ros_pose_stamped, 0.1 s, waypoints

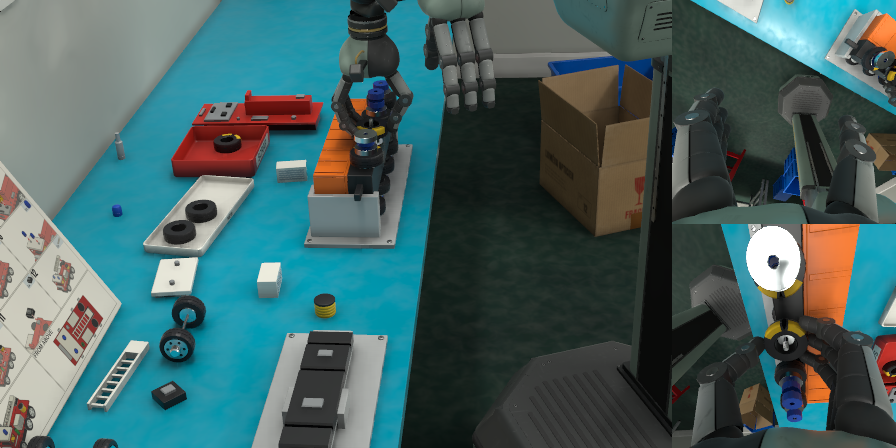R 455 -38 146, 0 0 -100, 92 -40 0, 47, tips 0 -31 145, 23 25 146, 0 34 147, -23 25 146. L 421 243 318, 0 0 -100, 0 -100 0, 126, tips 0 76 145, 23 -74 147, 0 -74 147, -23 -74 147. Base. Camera 826 1428 808, -17 -86 -49, -97 24 -7
right_pose: {position: {x: 0.4546, y: -0.0379, z: 0.1461}, orientation: {x: 0.837, y: 0.547, z: 0.001, w: 0.002}}
right_gripper: {position: 0.0469}
right_thumb: {thumb_x: 0.0000, thumb_y: -0.0307, thumb_z: 0.1446}
right_index: {index_x: 0.0230, index_y: 0.0253, index_z: 0.1459}
right_middle: {middle_x: 0.0000, middle_y: 0.0339, middle_z: 0.1469}
right_ring: {ring_x: -0.0230, ring_y: 0.0252, ring_z: 0.1457}
left_pose: {position: {x: 0.4206, y: 0.2434, z: 0.3179}, orientation: {x: 1.000, y: 0.000, z: -0.001, w: 0.000}}
left_gripper: {position: 0.1261}
left_thumb: {thumb_x: 0.0000, thumb_y: 0.0757, thumb_z: 0.1449}
left_index: {index_x: 0.0230, index_y: -0.0741, index_z: 0.1465}
left_middle: {middle_x: 0.0000, middle_y: -0.0741, middle_z: 0.1465}
left_ring: {ring_x: -0.0230, ring_y: -0.0741, ring_z: 0.1465}
base: {forward: 0.0000, left: 0.0000, turn_left: 0.000}

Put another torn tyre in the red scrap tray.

right_pose: {position: {x: 0.4561, y: -0.0361, z: 0.1499}, orientation: {x: 0.977, y: 0.215, z: 0.003, w: 0.001}}
right_gripper: {position: 0.0322}
right_thumb: {thumb_x: 0.0000, thumb_y: -0.0189, thumb_z: 0.1416}
right_index: {index_x: 0.0230, index_y: 0.0223, index_z: 0.1449}
right_middle: {middle_x: 0.0000, middle_y: 0.0205, middle_z: 0.1441}
right_ring: {ring_x: -0.0230, ring_y: 0.0226, ring_z: 0.1449}
left_pose: {position: {x: 0.4206, y: 0.2434, z: 0.3179}, orientation: {x: 1.000, y: 0.000, z: 0.000, w: 0.000}}
base: {forward: 0.0002, left: -0.0004, turn_left: 0.000}
